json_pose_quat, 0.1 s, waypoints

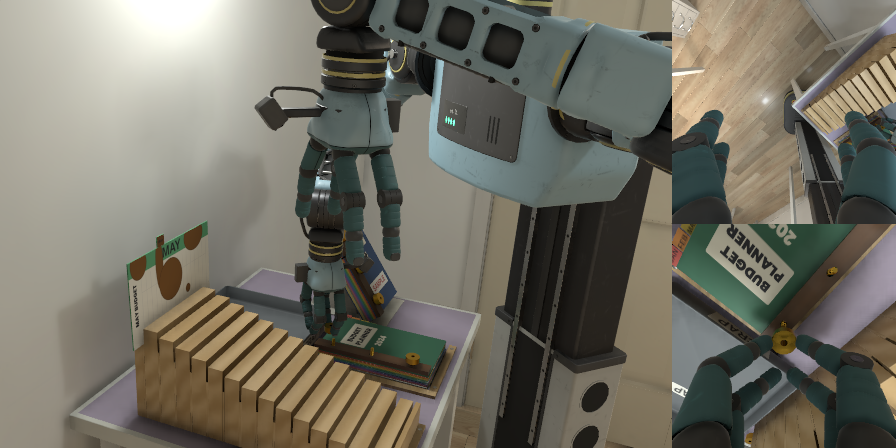R 246 -207 87, 0 0 -100, 5 100 0, 19, tips 18 -17 131, 19 18 131, -19 10 129, -19 -10 129. L 415 218 443, 0 0 -100, 0 -100 0, 112, tips 19 66 131, 19 -66 131, -19 -66 131, -19 66 131. Base. Camera 681 778 663, -39 -86 -33, -92 40 6
{"right": {"position": [0.246, -0.207, 0.087], "rotation": [0.000, 0.026, 1.000, 0.002], "gripper": 0.019, "thumb": [0.018, -0.017, 0.131], "index": [0.019, 0.018, 0.131], "middle": [-0.019, 0.010, 0.129], "ring": [-0.019, -0.010, 0.129]}, "left": {"position": [0.415, 0.218, 0.443], "rotation": [0.001, -1.000, 0.000, 0.001], "gripper": 0.112, "thumb": [0.019, 0.066, 0.131], "index": [0.019, -0.066, 0.131], "middle": [-0.019, -0.066, 0.131], "ring": [-0.019, 0.066, 0.131]}, "base": [0.000, 0.000, 0.000]}

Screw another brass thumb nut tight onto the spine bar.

{"right": {"position": [0.240, -0.206, 0.083], "rotation": [0.001, 0.023, 1.000, 0.001], "gripper": 0.005, "thumb": [0.019, -0.013, 0.129], "index": [0.020, 0.009, 0.129]}}
